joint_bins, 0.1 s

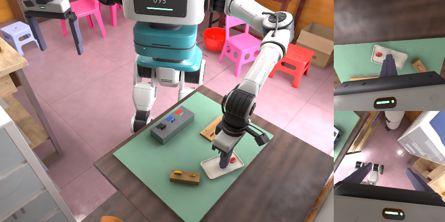R joints -24 129 40 108 -53 87 -141, 390 -296 270, 0 0 -100, 0 -100 0, 128. L joints 96 34 -113 61 -76 75 -95, 592 300 37, 0 0 -100, 88 -48 0, 0. Torso joints 303. Base. Camera 1078 211 728, -70 -14 -70, -19 98 0

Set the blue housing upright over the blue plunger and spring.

128 128 128 128 128 128 128 255 128 128 128 129 128 128 129 1 128 128 128 128
